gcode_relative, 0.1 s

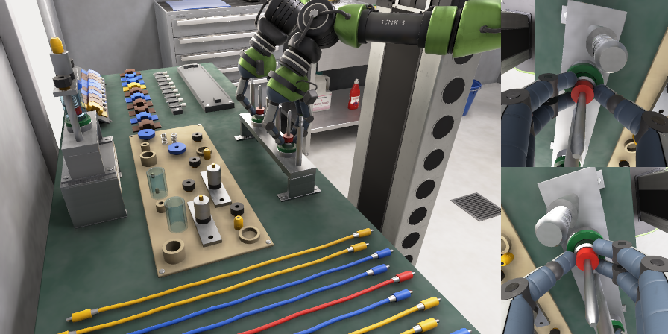R 276 -90 105, -4 1 -100, -98 18 4, 17, tips 0 -17 145, 12 17 146, -12 17 146. L 276 73 105, -3 1 -100, 100 7 -2, 16, tips 0 17 145, 12 -16 147, -12 -16 147. Base. Camera 605 718 478, -30 -79 -53, -93 36 -2

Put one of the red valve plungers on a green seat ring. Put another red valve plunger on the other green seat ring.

T1 G91 G1 X-0.8 Y0.2 Z4.4 A0.0 B0.0 C0.0 S23.8
T1 M100 (thumb) 0.0 -1.0 1.0
T2 G91 G1 X0.9 Y-0.1 Z5.0 A0.0 B0.0 C0.0 S25.1
T2 M100 (thumb) 0.0 2.0 0.0
T2 M100 (index) 0.0 -2.9 -0.3
T2 M100 (middle) 0.0 -1.8 -0.3
